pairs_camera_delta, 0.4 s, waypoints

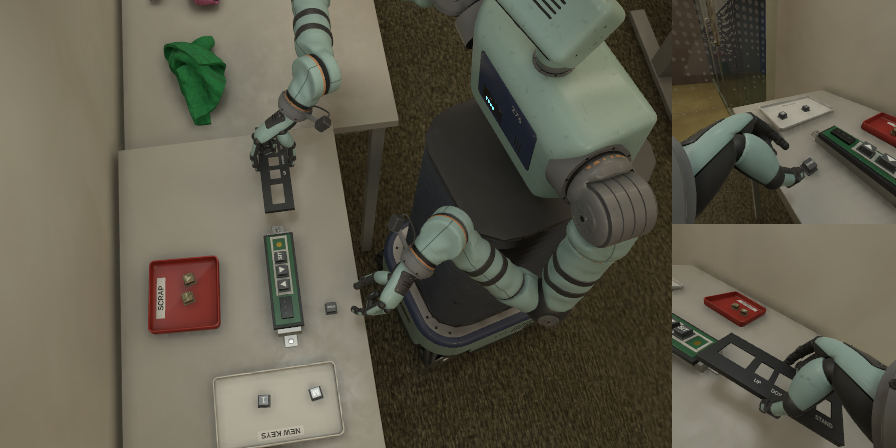R -118 -115 1319, 6 72 69, -99 13 -5, 33, tips 12 9 104, 13 71 105, 5 38 53. L 39 132 1233, -75 19 64, 11 -91 40, 18, tips 12 -18 104, 13 -60 105, 5 -36 62. Camera 1239, 0 -41 -91

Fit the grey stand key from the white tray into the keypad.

R: position x=+0 y=+0 z=+0 rotation rx=+0.1 ry=+0.0 rz=+0.0 grip=-15 thumb thumb_x=+2 thumb_y=+27 thumb_z=-5 index index_x=+2 index_y=-27 index_z=-4 middle middle_x=+0 middle_y=+0 middle_z=+1 | L: position x=-2 y=+1 z=+9 rotation rx=-0.3 ry=-5.0 rz=-13.1 thumb thumb_x=+0 thumb_y=+0 thumb_z=+0 index index_x=+0 index_y=+0 index_z=+0 middle middle_x=+0 middle_y=+0 middle_z=+0
